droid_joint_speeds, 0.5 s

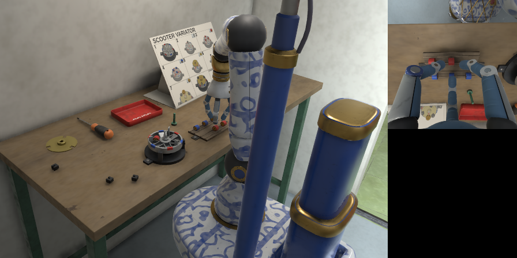R joints -19 6 -62 117 6 60 -107, 329 -227 65, 1 0 -100, 50 87 1, 34, tips 0 -25 147, 21 12 147, -22 13 147. Torso joints 413. Base. Camera -329 700 667, 55 -67 -50, -75 -66 6

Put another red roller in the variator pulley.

[0.06, 0.09, 0.02, 0.03, 0.10, -0.07, -0.08, 0.76, 0.000, 0.000, 0.000, 0.000, 0.000, 0.000, 0.000, 0.000, 0.000, 0.000, 0.000, 0.000, 0.000]
